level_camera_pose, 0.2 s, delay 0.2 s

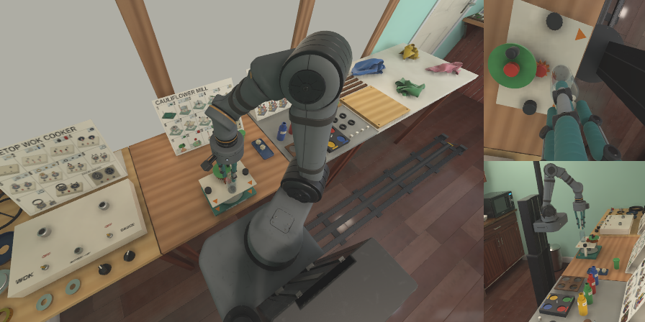R -43 612 362, 1 100 0, 100 -1 2, 30. Base. Head -31 55. Camera 837, 0 82 57, 100 0 0
R489653341501600500600499502030 B500500500 E500500

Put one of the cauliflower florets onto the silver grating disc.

R489654341500600500600500502026
